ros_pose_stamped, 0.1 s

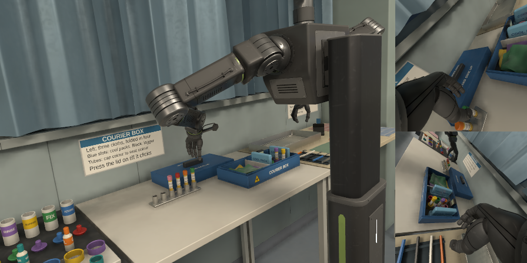R 301 -398 205, 0 1 -100, 70 72 0, 32, tips 13 17 105, 18 62 105, 4 62 105, -11 62 102, -23 63 92. L 441 176 147, 1 -1 -100, -84 54 -1, 33, tips 13 -17 105, 18 -63 106, 3 -63 106, -11 -63 102, -23 -65 92. Base. Camera -464 921 473, 76 -63 -19, -65 -75 -10
right_pose: {position: {x: 0.3013, y: -0.3978, z: 0.2051}, orientation: {x: -0.375, y: -0.927, z: -0.002, w: 0.002}}
right_gripper: {position: 0.0322}
right_thumb: {thumb_x: 0.0127, thumb_y: 0.0168, thumb_z: 0.1045}
right_index: {index_x: 0.0177, index_y: 0.0616, index_z: 0.1052}
right_middle: {middle_x: 0.0035, middle_y: 0.0616, middle_z: 0.1053}
right_ring: {ring_x: -0.0108, ring_y: 0.0622, ring_z: 0.1024}
right_little: {little_x: -0.0234, little_y: 0.0632, little_z: 0.0916}
left_pose: {position: {x: 0.4406, y: 0.1756, z: 0.1474}, orientation: {x: -0.478, y: 0.878, z: -0.004, w: 0.001}}
left_gripper: {position: 0.0335}
left_thumb: {thumb_x: 0.0126, thumb_y: -0.0165, thumb_z: 0.1045}
left_index: {index_x: 0.0179, index_y: -0.0626, index_z: 0.1055}
left_middle: {middle_x: 0.0035, middle_y: -0.0626, middle_z: 0.1057}
left_ring: {ring_x: -0.0107, ring_y: -0.0625, ring_z: 0.1022}
left_little: {little_x: -0.0229, little_y: -0.0645, little_z: 0.0919}
base: {forward: 0.0000, left: 0.0000, turn_left: 0.000}

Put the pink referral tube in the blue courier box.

right_pose: {position: {x: 0.3012, y: -0.3979, z: 0.2050}, orientation: {x: -0.375, y: -0.927, z: -0.002, w: 0.002}}
right_gripper: {position: 0.0323}
right_thumb: {thumb_x: 0.0126, thumb_y: 0.0171, thumb_z: 0.1045}
right_index: {index_x: 0.0177, index_y: 0.0618, index_z: 0.1052}
right_middle: {middle_x: 0.0036, middle_y: 0.0615, middle_z: 0.1054}
right_little: {little_x: -0.0234, little_y: 0.0633, little_z: 0.0916}
left_pose: {position: {x: 0.4534, y: 0.2312, z: 0.1429}, orientation: {x: -0.497, y: 0.868, z: -0.003, w: 0.001}}
left_gripper: {position: 0.0334}
left_thumb: {thumb_x: 0.0128, thumb_y: -0.0171, thumb_z: 0.1045}
left_index: {index_x: 0.0172, index_y: -0.0624, index_z: 0.1055}
left_ring: {ring_x: -0.0100, ring_y: -0.0623, ring_z: 0.1022}
left_little: {little_x: -0.0231, little_y: -0.0638, little_z: 0.0918}
